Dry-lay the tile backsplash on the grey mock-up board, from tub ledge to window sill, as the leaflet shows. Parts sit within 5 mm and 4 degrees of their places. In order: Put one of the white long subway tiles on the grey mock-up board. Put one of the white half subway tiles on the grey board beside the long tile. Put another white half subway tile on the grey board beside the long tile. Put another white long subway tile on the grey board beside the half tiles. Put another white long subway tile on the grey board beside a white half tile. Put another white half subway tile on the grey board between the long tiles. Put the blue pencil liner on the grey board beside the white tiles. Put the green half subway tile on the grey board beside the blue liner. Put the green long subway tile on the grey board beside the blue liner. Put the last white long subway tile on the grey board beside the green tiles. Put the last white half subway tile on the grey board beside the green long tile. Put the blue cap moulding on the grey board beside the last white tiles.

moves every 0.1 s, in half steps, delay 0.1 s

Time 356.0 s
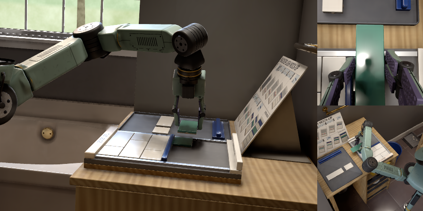C511 R523562545509592537599495488051e451513582

R493506387497500500500
R495508394
R494510404497500500500
R495512427
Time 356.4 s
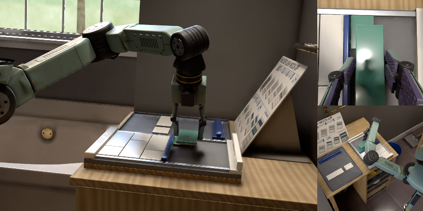C511 R522564524509593536599496488051e459513571

R497512452
R498510475
hold
hold
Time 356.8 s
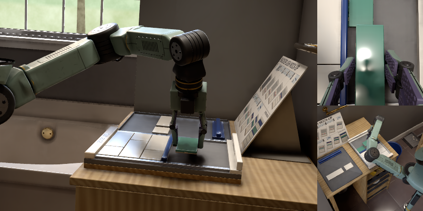C511 R521566517509593536599496488051e462513567

hold
hold
R500510500
R500520497
R500524500
